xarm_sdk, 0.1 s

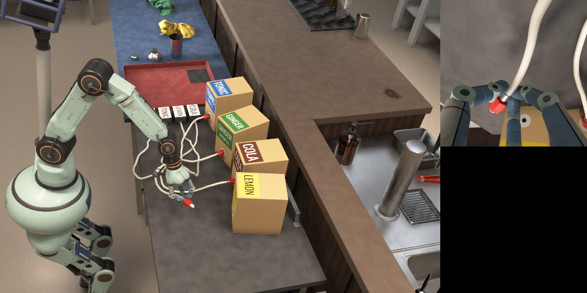R 429 -212 101, 20 -24 -95, 82 57 3, 4, tips 0 -17 145, 1 3 145, -8 5 142. Base. Camera 194 -1452 1504, 21 72 -67, 97 -23 7
arm.set_servo_cartesian([429.0, -211.8, 100.9, 178.0, 18.2, 124.0])
arm.set_gripper_position(21)
arm.move_thumb(0.0, -16.5, 145.4)
arm.move_index(0.9, 3.0, 144.8)
arm.move_middle(-8.2, 5.2, 141.6)
base.move(0.0, 0.0, 0.0)

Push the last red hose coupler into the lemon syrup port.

arm.set_servo_cartesian([446.8, -221.3, 100.0, 178.5, 18.2, 133.7])
arm.set_gripper_position(128)
arm.move_thumb(0.0, 8.8, 130.6)
arm.move_index(-27.2, -15.8, 116.8)
arm.move_middle(14.1, -8.4, 123.9)
